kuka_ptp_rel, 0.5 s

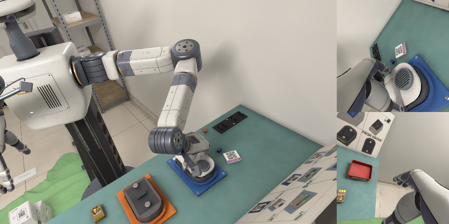R joints 111 16 -86 114 -104 96 -83, 450 36 267, 0 0 -100, 100 0 0, 96, tips 15 -12 123, 21 106 124, 4 106 125, -13 107 122, -28 104 102. L joints 97 74 -113 103 76 -112 138, 385 498 58, -23 -10 -97, 42 -91 -1, 56, tips 15 1 125, 15 -96 127, 7 -44 63, -10 -43 56, -22 -42 51. Torso joints 631. Base. Camera 864 425 631, -81 2 -59, 15 97 -17

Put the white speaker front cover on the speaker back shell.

L: PTP_REL {A1 -1.04, A2 -0.15, A3 -0.26, A4 0.12, A5 -0.76, A6 1.22, A7 1.00}
L: GRIP(40.4)
L: SET_thumb({thumb_x 1.0, thumb_y -0.1, thumb_z 0.0})
